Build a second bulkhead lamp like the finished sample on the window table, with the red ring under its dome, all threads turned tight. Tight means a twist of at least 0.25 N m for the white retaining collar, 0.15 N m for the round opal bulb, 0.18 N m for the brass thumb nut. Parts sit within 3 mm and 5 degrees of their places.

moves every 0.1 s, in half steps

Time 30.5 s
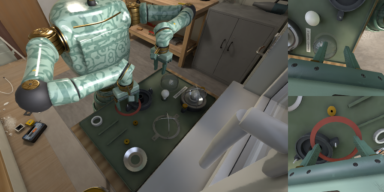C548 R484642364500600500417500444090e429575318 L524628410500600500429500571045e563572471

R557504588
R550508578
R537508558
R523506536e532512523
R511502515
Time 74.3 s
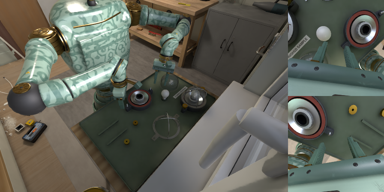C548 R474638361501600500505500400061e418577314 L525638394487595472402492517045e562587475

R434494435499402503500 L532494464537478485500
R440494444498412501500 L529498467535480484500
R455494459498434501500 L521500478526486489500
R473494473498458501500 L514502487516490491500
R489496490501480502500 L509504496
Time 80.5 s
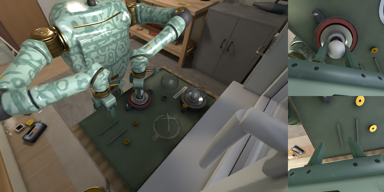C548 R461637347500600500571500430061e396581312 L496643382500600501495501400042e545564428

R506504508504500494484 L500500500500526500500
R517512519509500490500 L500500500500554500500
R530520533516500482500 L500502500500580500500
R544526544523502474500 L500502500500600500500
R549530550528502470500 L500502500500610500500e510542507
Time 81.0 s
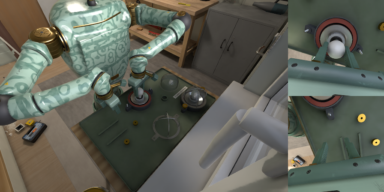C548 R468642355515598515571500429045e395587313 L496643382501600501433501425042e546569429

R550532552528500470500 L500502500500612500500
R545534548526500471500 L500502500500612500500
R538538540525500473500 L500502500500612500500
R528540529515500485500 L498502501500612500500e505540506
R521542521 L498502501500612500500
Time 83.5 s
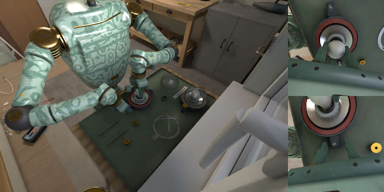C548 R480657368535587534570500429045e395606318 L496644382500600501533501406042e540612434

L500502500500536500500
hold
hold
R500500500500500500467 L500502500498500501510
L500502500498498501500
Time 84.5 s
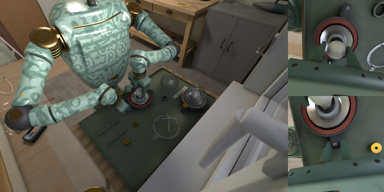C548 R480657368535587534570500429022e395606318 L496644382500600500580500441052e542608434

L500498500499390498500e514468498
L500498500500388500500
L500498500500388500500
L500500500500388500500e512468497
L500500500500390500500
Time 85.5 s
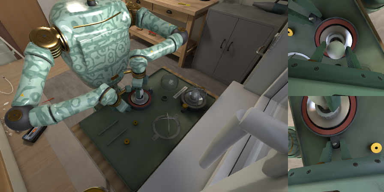C548 R480657368535587534570500429022e395606318 L496644382500600499506501600052e548588432

L500500500500390500500
L501498502500390500500
L498498501500388500500e500470496
L498500501501390502500
L500500500501390502500
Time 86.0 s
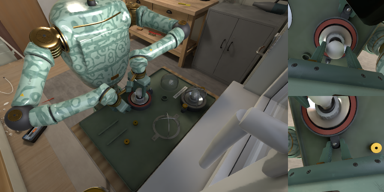C548 R480657368535587534570500429022e395606318 L496644382500600500416500554052e548580431

L500498500500388500500
L500498500500392500500
L501498502500410500500
L501498502500434500500e500486500
L500500500500464500500
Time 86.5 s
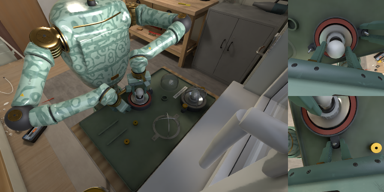C548 R480657368535587534570500429022e395606318 L496644382500600499403500475052e547571430

hold
hold
hold
L498498501500502500484
L498498501500506500500
R498500501500500500500 L498500501501526502500
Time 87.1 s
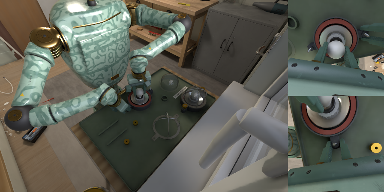C548 R480657368534587534570500429022e395606318 L496644382501600499403500475042e547572430

L498500501501550502500
L498500501500578500500
L498500501500600500490
L498500501500608500500
L498500501500610500500
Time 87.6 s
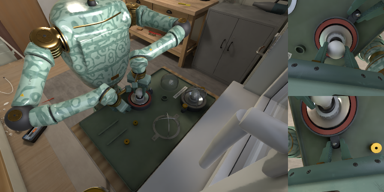C548 R480657368535587534570500429022e395606318 L496644382501600500413501549042e548578431

L500500500501610502500e503540507
L500500500501610502500
L498500501500610500500
L498500501500610500500
L498500501500610500500e496538506
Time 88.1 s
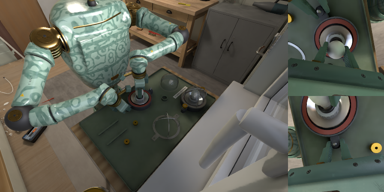C548 R480657368535587534570500429022e395606318 L496644382500600500500500600042e548587432

L498500501500610500500
L500500500500610500500
L500500500500610500500
L500500500500610500500e491538504
L498500501500610500500
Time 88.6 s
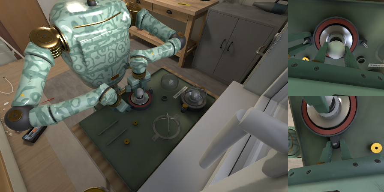C548 R480657368535587534570500429022e395606318 L496644382500600500587500549042e546597433

L498500501500610500500
L498500501500610500500e489536505
L498500501500610500500
L498500501500610500500
L498500501498610501500e483538506
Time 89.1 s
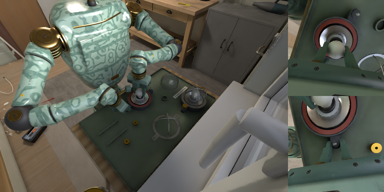C548 R480657368535587534570500429022e395606318 L496645382501600500586500448042e543606434

L498500501498612501500
L498500501500610500500
L498500501500606500500e479536503
L498500501500588500500
L498500501500564500500
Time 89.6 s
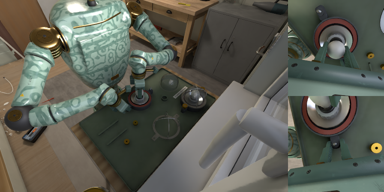C548 R480657368535587534570500429022e395606318 L496645382501600500504500400042e538615435

L498500501501534502500
L498500501501510502500
L498500501500502500500
hold
L500500500500500500510
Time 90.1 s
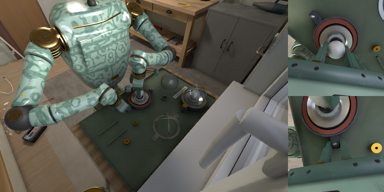C548 R480657368535587534570500429022e395606318 L496645382500600500488500401042e538616435

hold
L498498501500496500500
L498498501500474500500
L500500500500448500500
L500500500500420500500e513480501
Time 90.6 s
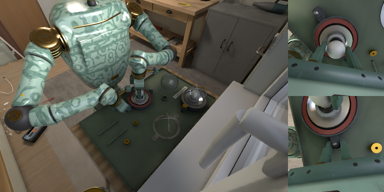C548 R480657368535587534570500429022e395606318 L496645382500600500508500400052e539614435

L500498500500398500500
L500498500500390500500e519468498
L500500500500390500500
L498498501500390500500
L498498501500390500500e514468498
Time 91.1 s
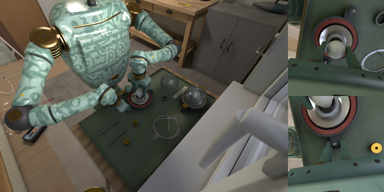C548 R480657368535587534570500429022e395606318 L496645382500600500590500456052e544605434

L499498503500388500500
L501500502500388500500
L500498500500390500500e510470498
L500498500500390500500
L498498501500388500500
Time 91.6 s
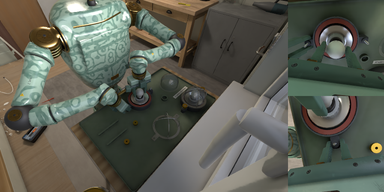C548 R480657368535587534570500429022e395606318 L496645382500600500582500557052e547596433

L498500501500388500500e506468495
L500498500500388500500
L500498500500390500500
L498498501500390500500e502470495
L498500501500388500500
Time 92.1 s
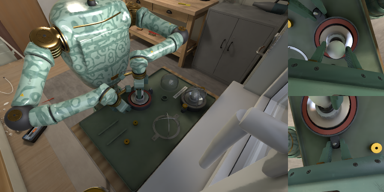C548 R480657368535587534570500429022e395606318 L496645382500600499489501599052e548587432

L500500500500388500500
L500498500500390500500
L498498501500390500500e500472496
L498498501501390502500
L500498500501390502500
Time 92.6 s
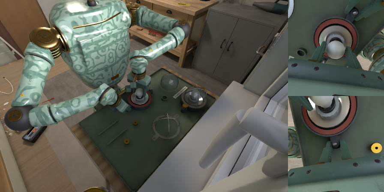C548 R480657368535587534570500429022e395606318 L496645382500600500408500538052e548578431

L500498500500388500500
L498500501500388500500
L498500501500394500500
L501498502500412500500e497478499
L501498502500434500500
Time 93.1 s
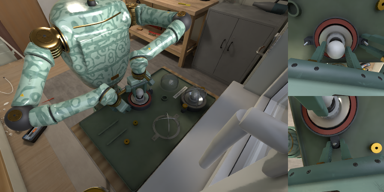C548 R480657368535587534570500429022e395606318 L496645382500600499418500443052e547569429

L498500501501464502500
hold
L500498500500500500500
hold
L498500501500500500484
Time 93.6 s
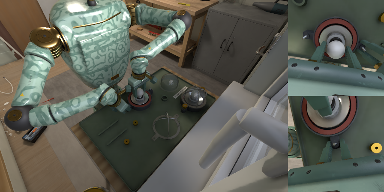C548 R480657368535587534570500429022e395606318 L496645382500600500428500431052e546568429

L498500501
L498500501500504500500
L498500501500520500500
L498500501500540500500
L498500501500568500490
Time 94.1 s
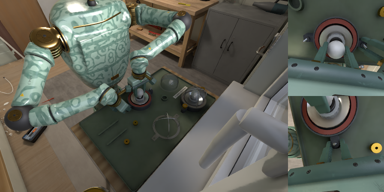C548 R480657368535587534570500429022e395606318 L496645382500600500418500443042e547569429

R500500500 L498500501500592500500
L498500501500604500500
L500500500500608500500e505538506
L500500500500610500500
L500500500498610501500
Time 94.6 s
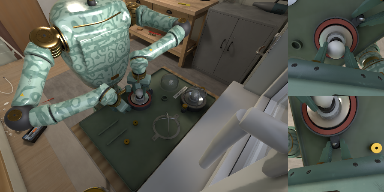C548 R480657368535587534570500429022e395605318 L496645382500600500406500535042e548578431

L500500500498610501500
L500500500500610500500
L500500500500610500500e500536504
L500500500500610500500
L500500500500610500500
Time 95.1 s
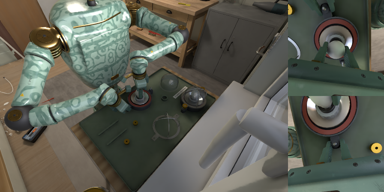C548 R480657368535587534570500429022e395606318 L496645382500600500485500599042e548587432

L500500500500610500500
L500500500500610500500e496538506
L498500501498610501500
L498500501498610501500
L498500501500608500500
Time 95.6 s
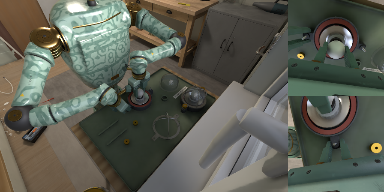C548 R480657368535587534570500429022e395606318 L496645382500600500579500562042e547595433

L498500501500610500500e490538507
L498500501500610500500
L498500501500610500500
L498500501500610500500
L498500501500606500500e485538507
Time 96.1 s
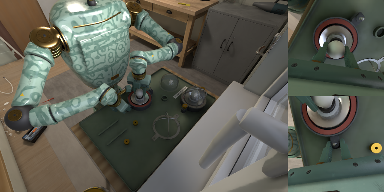C548 R480657368535587534570500429022e395606318 L496645382501600500593499462042e544604434

L498500501501602502500
L498500501501580502500
L498500501500556500490
L498500501500534500490
L498500501500518500490
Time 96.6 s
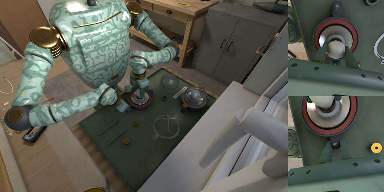C548 R480657368535587534570500429022e395605318 L496645382501600500552500415042e541610435

L498500501500512500500
L498500501500510500500
hold
hold
R500500500500500500523 L498500501500502500540
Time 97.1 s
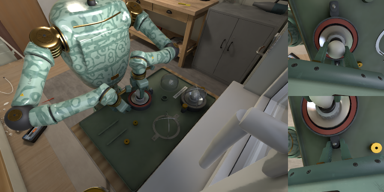C548 R480657368535587534570500429022e395605318 L496645382501600500547500412041e541610435

L498500501500502500540
L498500501500502500540
R499498503 L501500502500500500529
L501498502
hold
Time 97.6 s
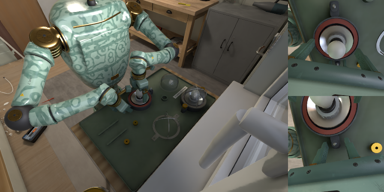C548 R480657368535587534570500429045e395606318 L496645382501600500546500411110e541611435

R497496499 L500496500
R494488496 L501484502
R491474491498500501500 L510470509501500502500
R489458476494500505500 L544468529503498503500
R491446460490500511500 L577474551506494504500e553480564
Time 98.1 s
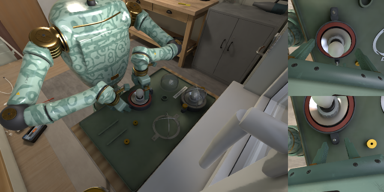C548 R478651365533589532570500429045e394601317 L500640385500600501547501412110e545606438

R506452440484498518500 L596484562509494505500e554488586
R521462425478500525500 L603492568509494505500e547488595
R529468419475500527500 L605494569509494505500e540488598
R531470418475500527500 L605498569511494504500e530488596
R531472423477500526500 L602498566511494504500
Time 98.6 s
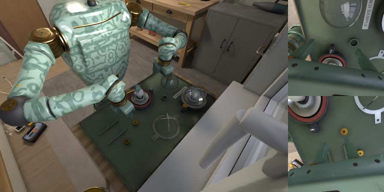C548 R484641345513598513570500429045e408588314 L528638403494600508552510415110e557603463

R528474430478500523500 L593498561509494505500
R519482450483500516500 L569498546508496503500
R510488469489500509500 L544498529504498500500
R502494486 L519498513502498499500
hold
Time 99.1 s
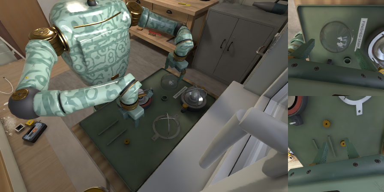C548 R489637333500600500570500429045e418581315 L544637414491599513554515418110e559600477

hold
hold
R500500500
L498500501
L499514503
L497530503
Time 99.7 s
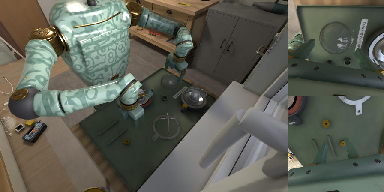C548 R489637333500600500570500429045e418581315 L544640414491599513555515418110e559601477

L496546506
L495552509
L494544507
L496530506
L499514503
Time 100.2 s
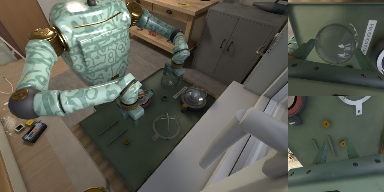C548 R489637333500600500570500429045e418581315 L543651416491599513555516418110e555610480

hold
hold
L500498500500500500491
hold
hold
hold
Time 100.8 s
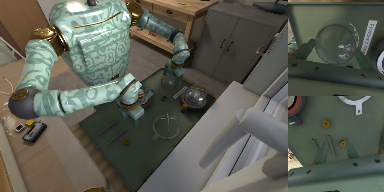C548 R489637333500600500570500429045e418581315 L543651416491599513555516418108e555610480

L497492499
L493476494500500500490
L477456484
L454438466
L435428452
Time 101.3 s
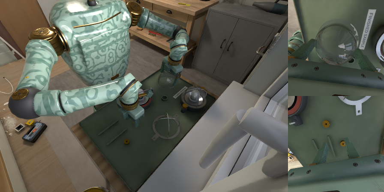C548 R489637333500600500570500429045e418581315 L536640410492599513555515418108e558603473

L425428446e506450416
L417430443e498452407
L415434442
L414440440
L410444437
